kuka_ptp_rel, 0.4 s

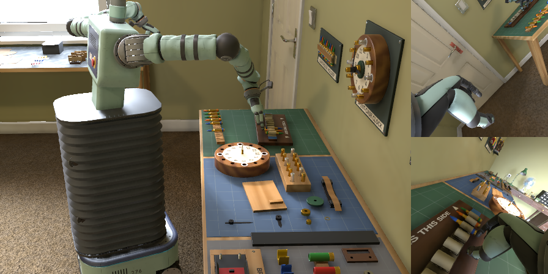R joints 95 54 -113 89 -134 105 -33, 522 -338 36, 24 -12 -96, -46 -89 0, 14, tips 13 21 105, 13 58 105, 5 37 62. L joints -41 70 59 134 116 -80 21, 301 420 202, 0 1 -100, -94 34 0, 26, tips 13 -12 104, 13 -66 105, 5 -36 62. Torso joints 225. Base. Camera -285 -1783 753, 33 84 -42, 93 -37 -1

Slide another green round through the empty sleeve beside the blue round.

R: PTP_REL {A1 0.96, A2 0.54, A3 -0.06, A4 1.46, A5 0.43, A6 1.33, A7 0.64}
R: GRIP(13.8)
L: GRIP(26.7)
